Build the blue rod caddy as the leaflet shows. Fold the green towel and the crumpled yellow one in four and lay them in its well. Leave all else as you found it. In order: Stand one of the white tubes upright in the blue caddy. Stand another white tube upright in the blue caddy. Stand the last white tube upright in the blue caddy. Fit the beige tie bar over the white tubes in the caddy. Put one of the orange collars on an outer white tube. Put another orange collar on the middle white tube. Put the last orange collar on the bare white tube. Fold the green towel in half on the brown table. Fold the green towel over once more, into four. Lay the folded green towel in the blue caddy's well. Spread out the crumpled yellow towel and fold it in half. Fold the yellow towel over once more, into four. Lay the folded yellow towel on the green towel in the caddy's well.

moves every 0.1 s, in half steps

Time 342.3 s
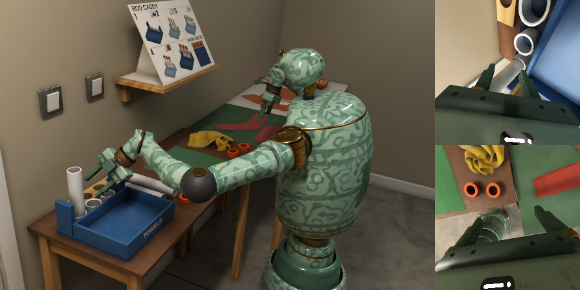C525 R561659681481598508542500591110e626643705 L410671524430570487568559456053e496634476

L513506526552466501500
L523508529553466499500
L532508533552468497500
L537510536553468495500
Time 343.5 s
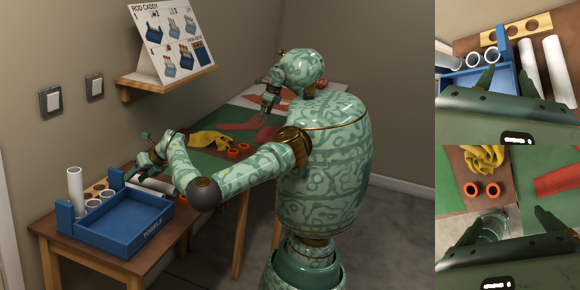C525 R561659681481598508542500591110e626643705 L440677551438576518563534570053e499638473

L593512563532472483500e485512524
L590514561529474484500e483520532
L585512558528476486500e482522536
L572508548526478487500e483516534
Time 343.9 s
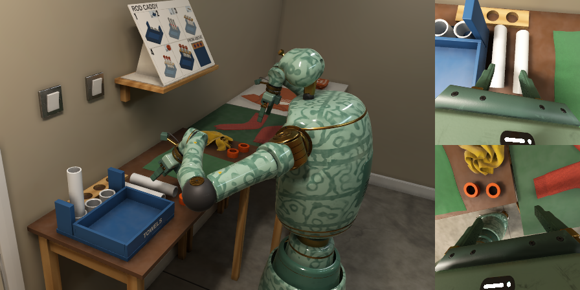C525 R561659681481598508542500591110e626643705 L459679564443578524550510586053e496642479

L551506535517484489500
L528504520510492494500
L511502508
hold
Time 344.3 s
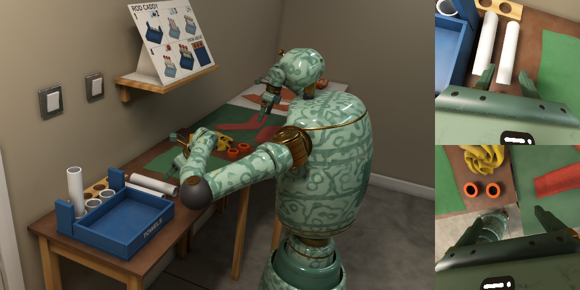C525 R561659681481598508542500591110e626643705 L467680569444579527543500590053e494644483

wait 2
L501498498
L497502501
L487508507
L474520513
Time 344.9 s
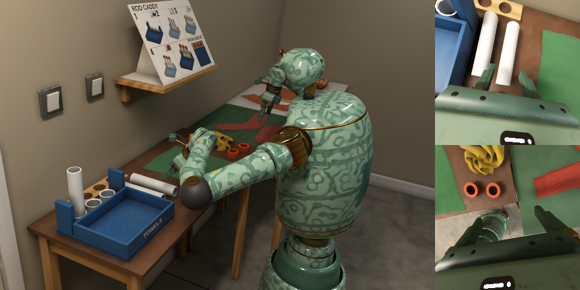C525 R561659681481598508542500591110e626643705 L465681570445579527543500590053e494644483

L460532519
L459540521
L468542517
L479544509
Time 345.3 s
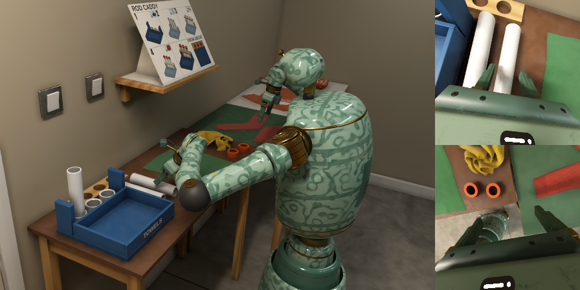C525 R561659681481598508542500591110e626643705 L457689574445579527543500590053e493649487

L491544504
L497536501
L500524500
L500512500
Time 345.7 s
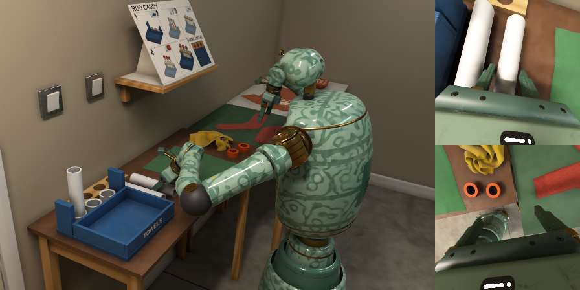C525 R561659681481598508542500591110e626643705 L456697575445579527543500590053e494652488

L500506500
hold
hold
hold
L500498500500500500460
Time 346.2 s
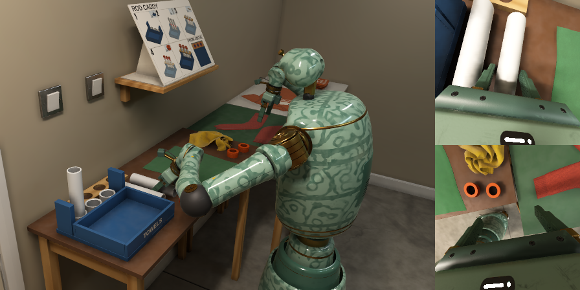C525 R561659681481598508542500591110e626643705 L456698575445579527543500590053e494653488

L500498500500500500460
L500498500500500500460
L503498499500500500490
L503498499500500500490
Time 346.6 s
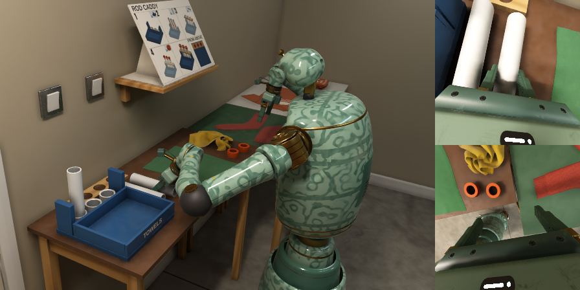C525 R561659681481598508542500591110e626643705 L456698575445579527543500590041e494653488

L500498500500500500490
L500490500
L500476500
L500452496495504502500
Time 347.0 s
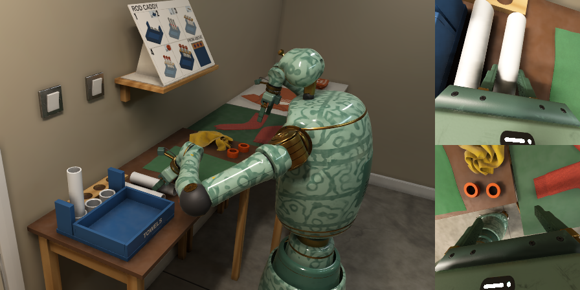C525 R561659681481598508542500591110e626643705 L456696575445579527543500590041e494652488

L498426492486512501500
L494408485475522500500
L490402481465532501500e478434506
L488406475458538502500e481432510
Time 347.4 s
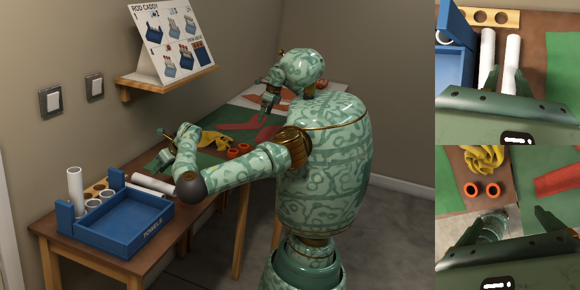C525 R561659681481598508542500591110e626643705 L454678572448582522557515581031e490641489

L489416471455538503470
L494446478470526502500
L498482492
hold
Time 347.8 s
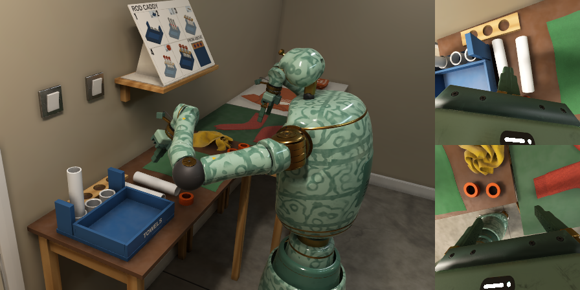C525 R561659681481598508542500591110e626643705 L453666568450586513571531564000e488633490

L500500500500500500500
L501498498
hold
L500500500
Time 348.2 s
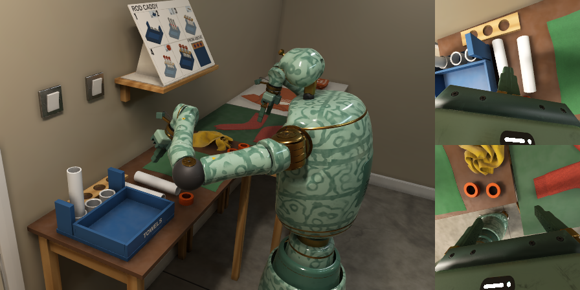C525 R561659681481598508542500591110e626643705 L453666568450586513571531564000e488633490

hold
L504500502502500501532
L512506502507496499500
L523516504514488499540
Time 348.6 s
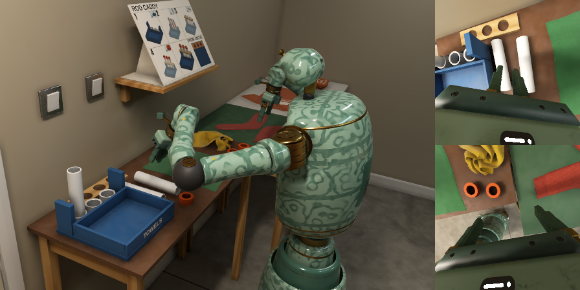C525 R561659681481598508542500591110e626643705 L454667568450585515570530565032e488634489

L536530509524480497522
L550540514533474498500
L555544512536472497500
L553542511533474498500
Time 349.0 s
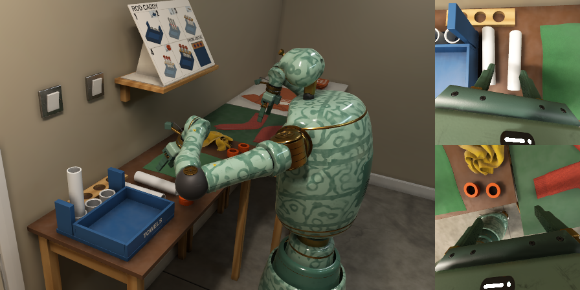C525 R561659681481598508542500591110e626643705 L463675571448582524557512581054e491639486

L541532509526480498500
L526520507517486498500
L512510502
hold
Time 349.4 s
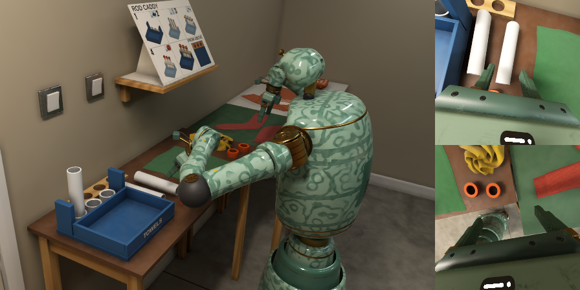C525 R561659681481598508542500591110e626643705 L469680572446579529547500588054e493643484

L501500498500500500500
hold
hold
L491506504
L481514510500500500497
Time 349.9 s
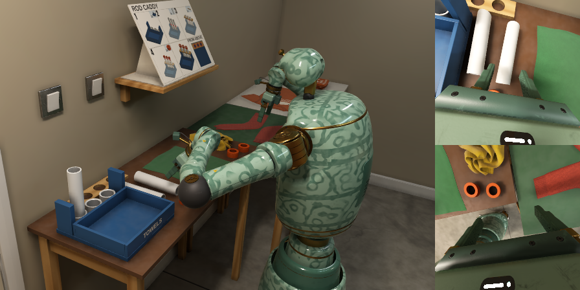C525 R561659681481598508542500591110e626643705 L469681572446579529547500588054e493644485

L467526518
L458536523
L460544519
L472546514
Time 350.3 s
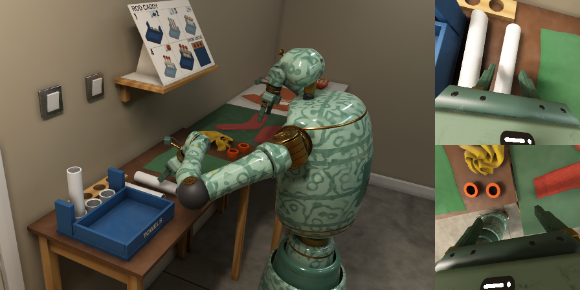C525 R561659681481598508542500591110e626643705 L461688577446579529547500588051e492648488

L484544507
L494540503
L497532501
L500520500
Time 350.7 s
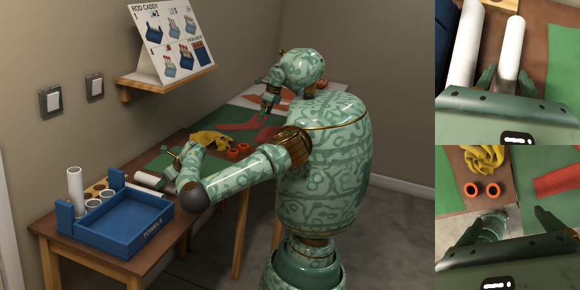C525 R561659681481598508542500591110e626643705 L458697578446579529547500588051e493652490

hold
hold
hold
L501500498500500500460
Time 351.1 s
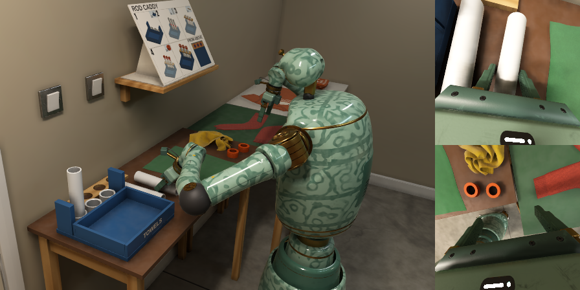C525 R561659681481598508542500591110e626643705 L458698578446579529547500588051e493653490

L501500498500500500460
L500500500500500500460
L500498500500500500490
L500498500500500500490
L500498500500500500490
L500490500
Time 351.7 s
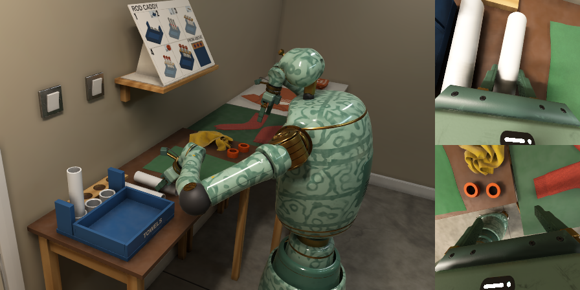C525 R561659681481598508542500591110e626643705 L458698578446579529547500588041e493653490

L501476498
L500452496495504502500
L498426492487512502500
L495408488476522503500e480440503
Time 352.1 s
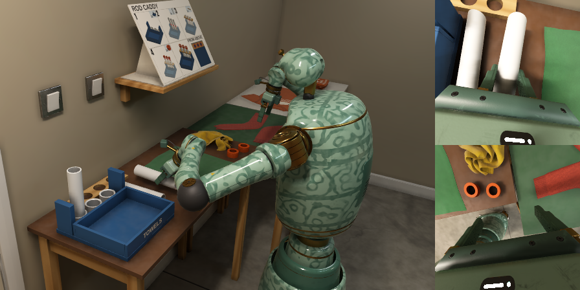C525 R561659681481598508542500591110e626643705 L458689577446580528551504586041e492648489

L492402482467530502500
L488404475460536503500
L487412470457538504500
L486428463455540503500
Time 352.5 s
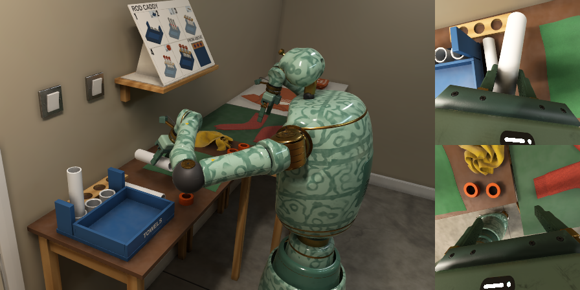C525 R561659681481598508542500591110e626643705 L455669572451585518570527566041e488634491

L485446453454540504500
L483460447454540504500
L483466443455540503500
L483470443455540503500
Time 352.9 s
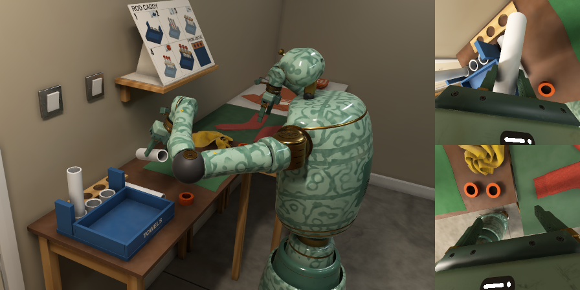C525 R561659681481598508542500591110e626643705 L452659561452588503584545529041e488627489

L482470442456540505500
L482470442456538505500
L482470442455538503500
L480470446455538503500
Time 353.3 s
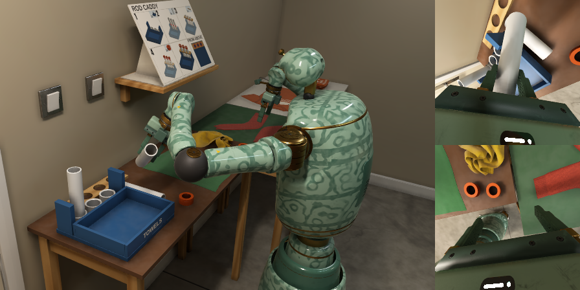C525 R561659681481598508542500591110e626643705 L448653548449585489586550486041e490624485

L476472444456540505500
L468478446456540505500
L457486445455540503500
L447494446455540503500
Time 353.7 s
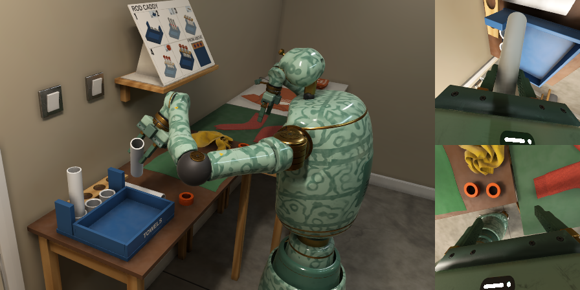C525 R561659681481598508542500591110e626643705 L441649537442579479574540446041e492625481

L440498447456540505500
L438500450456540505500
L438500455457538504500
L433504468461536504500
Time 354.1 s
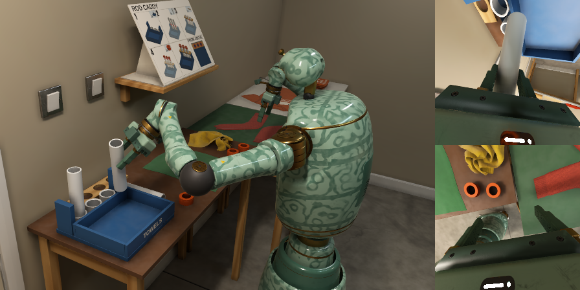C525 R561659681481598508542500591110e626643705 L427649526433569473553518417041e495630478

L426512489468532505500
L426520510475524504500
L432528524482516504500
L449528527489512503500
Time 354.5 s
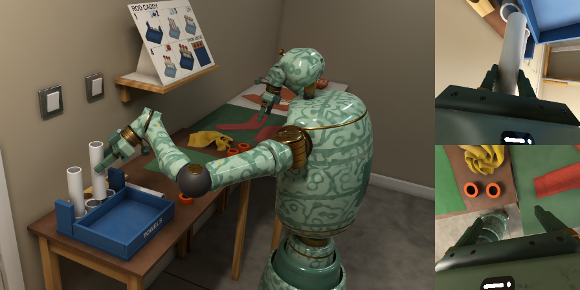C525 R561659681481598508542500591110e626643705 L411653526427562472537501407041e492634483

L472522519
L488512509
hold
hold
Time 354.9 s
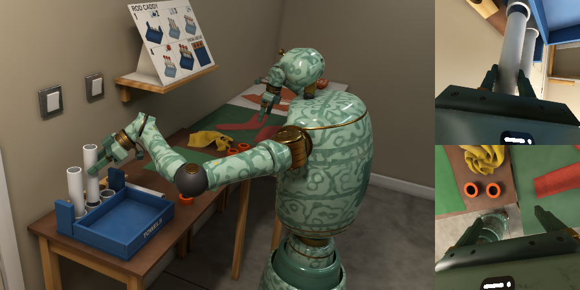C525 R561659681481598508542500591110e626643705 L407657528426561473534500406041e491635485

L502500501
hold
hold
hold
L500502500
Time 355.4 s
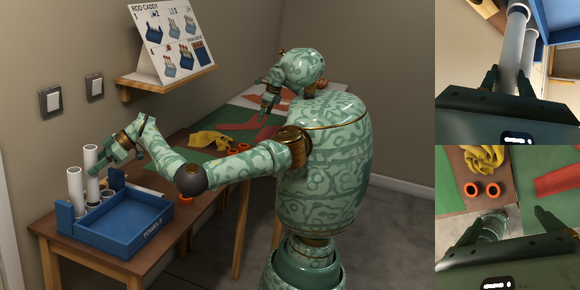C525 R561659681481598508542500591110e626643705 L407657528426561473534500406041e491635485

L500506500
L500512500
L500518500501502498500
L500522500
